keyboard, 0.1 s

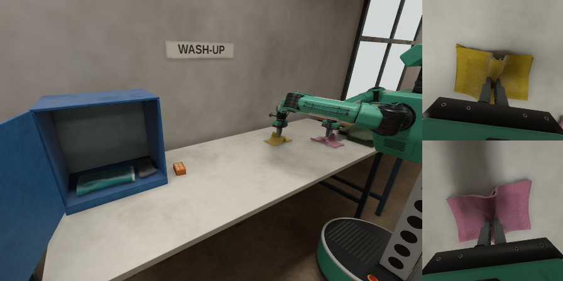R 877 555 1406, -1 100 0, 52 0 -85, 8. L 516 555 1436, -1 100 0, 87 1 49, 8. Base. Camera 607, 0 38 92, 100 0 0

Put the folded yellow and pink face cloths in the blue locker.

R> r12 w1 x2 L> r12 s1 x4
